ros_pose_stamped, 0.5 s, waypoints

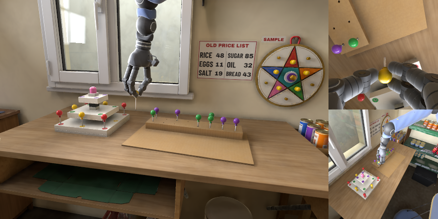R 732 -224 1035, 9 18 -98, -87 50 1, 14, tips 0 -19 176, 15 17 178, -15 18 178. Base. Camera -104 -498 1196, 95 17 -26, 19 -98 2
pose: {position: {x: 0.7322, y: -0.2245, z: 1.0350}, orientation: {x: -0.498, y: 0.861, z: 0.058, w: 0.086}}
gripper: {position: 0.0137}
thumb: {thumb_x: 0.0000, thumb_y: -0.0185, thumb_z: 0.1762}
index: {index_x: 0.0152, index_y: 0.0171, index_z: 0.1776}
middle: {middle_x: -0.0152, middle_y: 0.0183, middle_z: 0.1780}
base: {forward: 0.0000, left: 0.0000, turn_left: 0.000}

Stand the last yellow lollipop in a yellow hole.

pose: {position: {x: 0.7621, y: -0.1313, z: 1.0139}, orientation: {x: -0.702, y: 0.705, z: 0.078, w: 0.070}}
gripper: {position: 0.0006}
thumb: {thumb_x: 0.0000, thumb_y: -0.0115, thumb_z: 0.1734}
index: {index_x: 0.0152, index_y: 0.0139, index_z: 0.1766}
middle: {middle_x: -0.0152, middle_y: 0.0113, middle_z: 0.1760}
base: {forward: -0.0001, left: 0.0000, turn_left: 0.000}
